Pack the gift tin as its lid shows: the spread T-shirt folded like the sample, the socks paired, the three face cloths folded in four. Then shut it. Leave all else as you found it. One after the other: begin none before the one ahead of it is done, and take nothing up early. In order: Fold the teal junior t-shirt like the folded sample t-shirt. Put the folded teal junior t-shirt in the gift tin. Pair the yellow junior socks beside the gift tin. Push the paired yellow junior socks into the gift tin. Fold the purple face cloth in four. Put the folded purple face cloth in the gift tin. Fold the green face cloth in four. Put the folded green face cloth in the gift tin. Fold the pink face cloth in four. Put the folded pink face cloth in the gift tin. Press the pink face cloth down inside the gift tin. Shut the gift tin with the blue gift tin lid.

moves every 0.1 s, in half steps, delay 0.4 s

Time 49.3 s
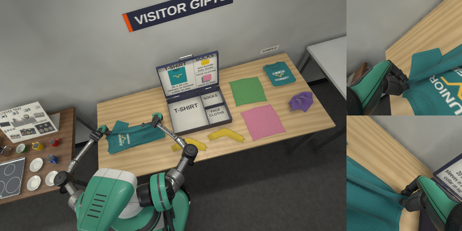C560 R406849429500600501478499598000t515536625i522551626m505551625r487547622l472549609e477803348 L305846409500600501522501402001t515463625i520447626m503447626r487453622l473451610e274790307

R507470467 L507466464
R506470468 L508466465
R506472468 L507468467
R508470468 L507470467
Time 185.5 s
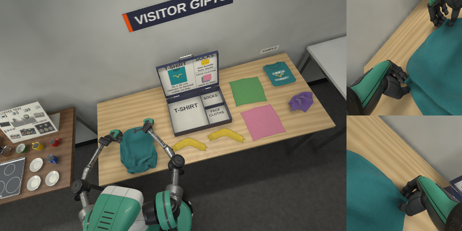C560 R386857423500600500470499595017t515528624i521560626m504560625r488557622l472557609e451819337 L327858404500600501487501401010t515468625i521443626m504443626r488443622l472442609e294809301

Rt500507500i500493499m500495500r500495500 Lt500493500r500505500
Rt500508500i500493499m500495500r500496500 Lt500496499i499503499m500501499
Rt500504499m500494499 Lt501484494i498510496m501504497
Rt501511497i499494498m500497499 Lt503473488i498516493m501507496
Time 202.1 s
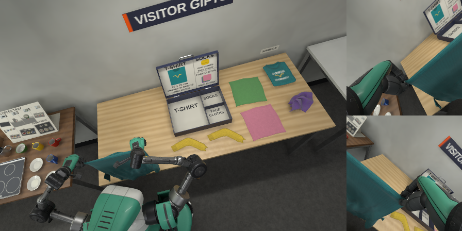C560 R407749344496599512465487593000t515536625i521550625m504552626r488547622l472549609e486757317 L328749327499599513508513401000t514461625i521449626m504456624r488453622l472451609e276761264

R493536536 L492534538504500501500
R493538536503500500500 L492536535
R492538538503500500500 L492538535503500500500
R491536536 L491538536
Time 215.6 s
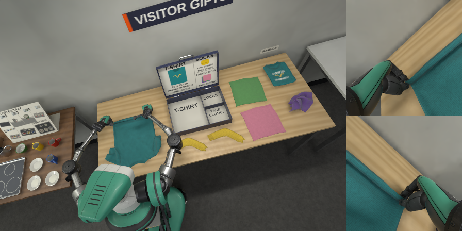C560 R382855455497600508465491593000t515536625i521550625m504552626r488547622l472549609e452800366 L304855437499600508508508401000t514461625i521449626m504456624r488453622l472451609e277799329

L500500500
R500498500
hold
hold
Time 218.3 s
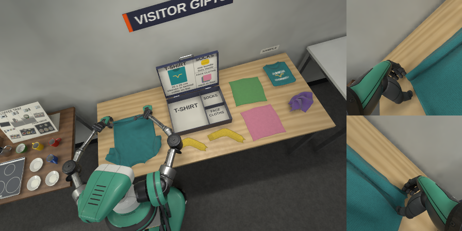C560 R383857454498600507465493593046t515516625i521577626m504577625r488578621l472580609e452801366 L303857436500600507508507401047t515484624i521422625m504423625r488422622l473420609e277799329

R503500500
hold
hold
Rt499500500
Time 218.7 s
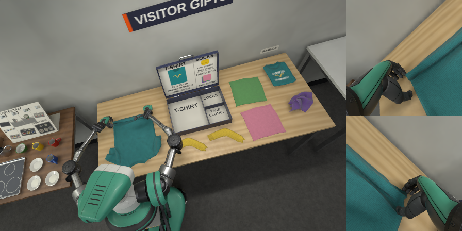C560 R383857454498600507465493593046t515516625i521577626m504577625r488578621l472580609e452801366 L302857436500600507508507401047t515484624i521422625m504423625r488422622l473420609e277799329

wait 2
R501490498 L498490499
R503478500 L497480497
R506466499 L495466496
R505458497 L494458495
R507454495499500502500 L495452493
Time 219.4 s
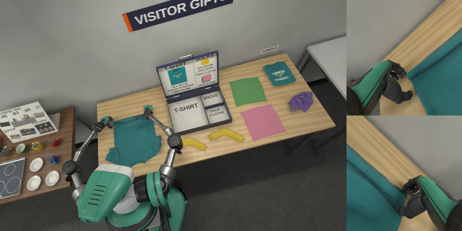C560 R384857454498600507465493593046t515516625i521577626m504577625r488578621l472580609e452801366 L302857436500600507508507401047t515484624i521422625m504423625r488422622l473420609e277799329

R507450495 L496450492497500500500e494474495
R509448492497500500500 L496450489e494470495
R507450488497500497500 L497450485497500500500
R508450484497500497500 L498450480496500499500
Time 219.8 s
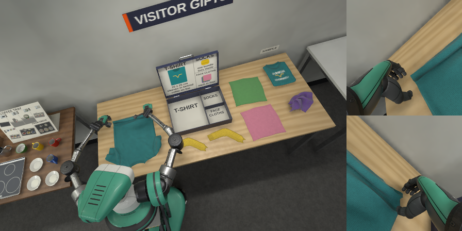C560 R385849454498600507465493593046t515516625i521577626m504577625r488578621l472580609e454798366 L301849435500600507508507401047t515484624i521422625m504423625r488422622l473420609e275796327

R509452479496498499500e515474494 L498450477496500499500
R511450475496498499500 L499452473494500501500
R512454471496500499500 L500454469
R511454468 L503454466497500500500
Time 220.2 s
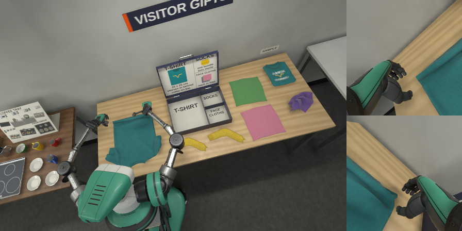C560 R387838452499600505465495594046t515516625i521577626m504577625r488578621l472580609e457794365 L301838432500600505508505400047t515484624i521422625m504423625r488422622l473420609e273791326

R513456466496500499500 L502456463497500500500
R511462468 L505462465496500499500
R509468471 L503468471
R506478477498500499500 L504478477497502500500
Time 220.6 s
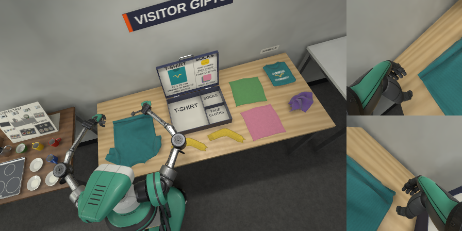C560 R389828446499600503465497594046t515516625i521577626m504577625r488578621l472580609e461789363 L301828426500600503508503400047t515484624i521422625m504423625r488422622l473420609e270787322

R506484484 L501484483
R502490491 L502490491
R501496496497500500500 L500496497
hold
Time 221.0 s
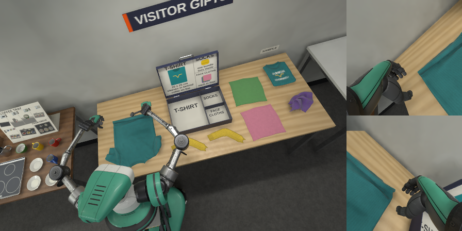C560 R391822440500600501465499594046t515516625i521577626m504577625r488578621l472580609e465787361 L301822420500600501508501400047t515484624i521422625m504423625r488422622l473420609e267785319

hold
hold
hold
R503498490 L502498488
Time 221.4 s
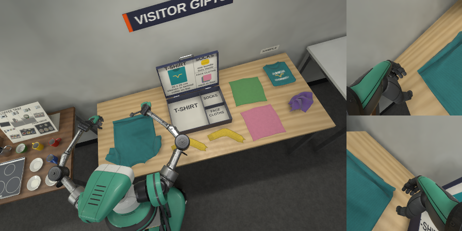C560 R392821439500600500465500594046t515516625i521577626m504577625r488578621l472580609e466786361 L301820419500600500508500400047t515484624i521422625m504423625r488422622l473420609e267784318

R507496480 L504498477e490492487
R511494468 L505494465
R513492456 L509492455
R515492448 L508492447
R516492443e537494474 L509492442
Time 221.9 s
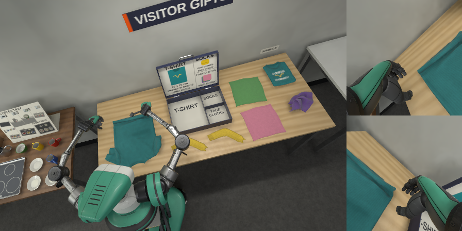C560 R392821437500600500465500594046t515516625i521577626m504577625r488578621l472580609e467786360 L302821417500600500508500400047t515484624i521422625m504423625r488422622l473420609e266784316

R517494442e536492473 L509492440
R517492442 L509492440
R517492442 L509492440
R517492442 L509494440
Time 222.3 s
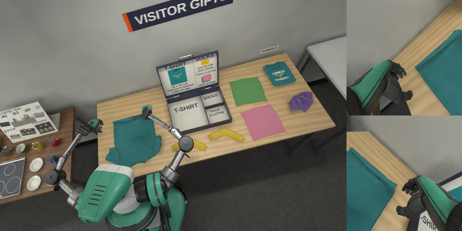C560 R395819428500600500465499594046t515516625i521577626m504577625r488578621l472580609e475786355 L303819408500600501508501400047t515484624i521422625m504423625r488422622l473420609e261784309

R517492442 L509492440
R517492442 L509492440e487494463
R517492442 L510492441
R516492443 L510492441
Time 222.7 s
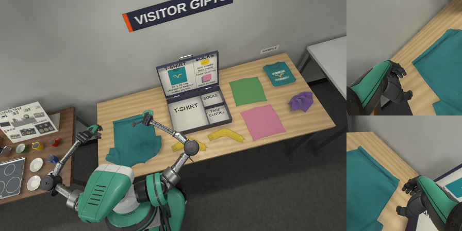C560 R399818416500600500465499594046t515516625i521577626m504577625r488578621l472580609e482786349 L305818395500600501508501400047t515484624i521422625m504423625r488422622l473420609e257784301

R516492443 L509492440
R518492444 L509492440
R515494450 L509494448
R512496458e519496474 L507496457
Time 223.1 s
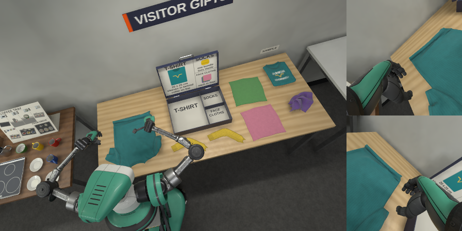C560 R403816403499600500465499594046t515516625i521577626m504577625r488578621l472580609e488787342 L307816382500600501508501400047t515484624i521422625m504423625r488422622l473420609e254784293

R510496469 L504496470497500500500
R508496478 L502496478
L502500488
R500498497
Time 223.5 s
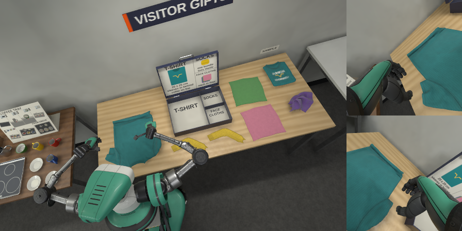C560 R406815392499600500465500594046t515516625i521577626m504577625r488578621l472580609e493787336 L309815371500600501508501400047t515484624i521422625m504423625r488422622l473420609e252785286

L500500500
R500500500501500498500
hold
hold
